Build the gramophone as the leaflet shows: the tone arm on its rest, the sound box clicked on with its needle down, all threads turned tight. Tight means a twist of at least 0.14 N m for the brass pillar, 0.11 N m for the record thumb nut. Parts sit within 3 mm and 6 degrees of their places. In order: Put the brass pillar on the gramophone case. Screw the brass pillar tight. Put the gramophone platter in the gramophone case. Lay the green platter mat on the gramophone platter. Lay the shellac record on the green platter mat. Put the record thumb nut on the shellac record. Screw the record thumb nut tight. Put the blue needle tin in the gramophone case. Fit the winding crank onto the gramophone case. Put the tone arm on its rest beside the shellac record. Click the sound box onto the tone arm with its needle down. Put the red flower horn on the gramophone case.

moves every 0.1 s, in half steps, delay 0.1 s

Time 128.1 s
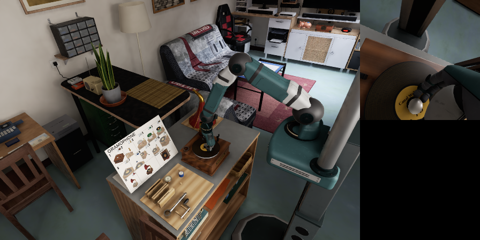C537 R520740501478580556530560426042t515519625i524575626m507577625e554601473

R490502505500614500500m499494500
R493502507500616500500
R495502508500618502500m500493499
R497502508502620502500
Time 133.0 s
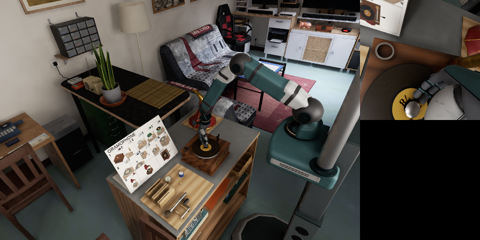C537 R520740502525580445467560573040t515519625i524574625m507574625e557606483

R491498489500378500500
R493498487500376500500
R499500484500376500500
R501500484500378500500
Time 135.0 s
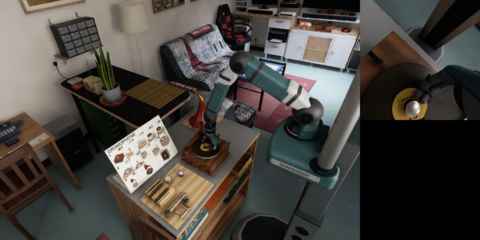C537 R521740500454580538562560449040t515519625i524574625m507574625e555600474

R487500511500504500500
R489500507500516500500
R492500505500532502500
R492502503500560502500
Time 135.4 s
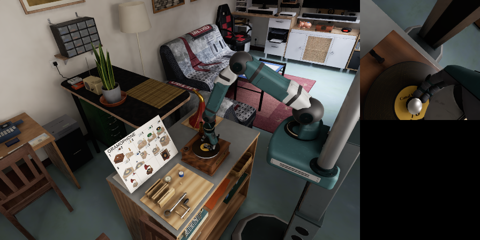C537 R520740501456580540559560446041t515519625i524574625m507577625e555600474

R492502501500584502500m499497501
R490502501500602500500m499496501
R490502503500610500500m499495500
R490502505502614502500
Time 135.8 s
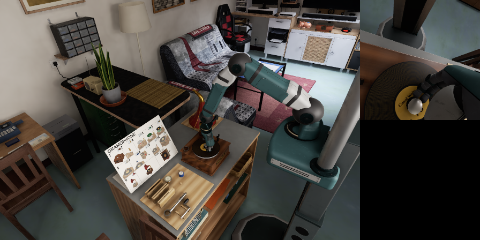C537 R520740501483580557523560423042t515519625i524575625m506577626e554602473

R493502507502616502500i499499500m500494500
R495502508500618502500m500494499
R497502508500620500500m500493499
R499502510500620500500
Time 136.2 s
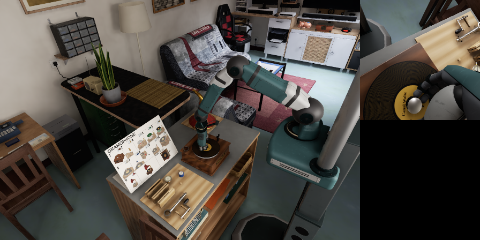C537 R520740501531580552459560431042t515519625i524575625m506577626e552604474

R501502510500622500500m500492499
R503502508500624500500m500492498
R505502508500624500500i500498500
R506502505500622500500m501492498
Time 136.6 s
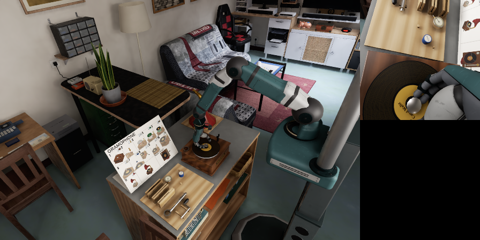C537 R520740501559580510421560487041t515519625i523575625m506576626e553607478

R508500505500622500500
R510500503500624500500
R512500501500622500500m500492498
R512500499500622500500m500491497
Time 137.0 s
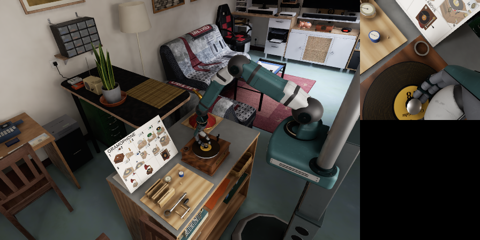C537 R520740501546580461439560552041t515519625i524574626m507576626e556606481

R512500497498620498500m499491497
R510500495498618498500
R509500493500616498500m499490497
R509500491500614500500
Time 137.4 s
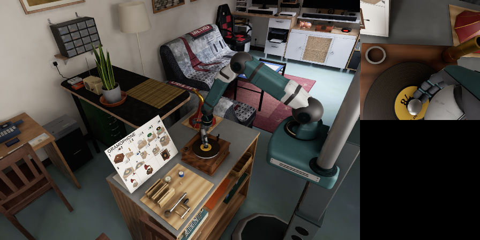C537 R520740501500580440499560580041t515519625i524574626m507576626e559604483

R507500491500612500500i500500499m500489497
R503500490500610498500
R501500490498610498500
R497500490500608500500m499488497
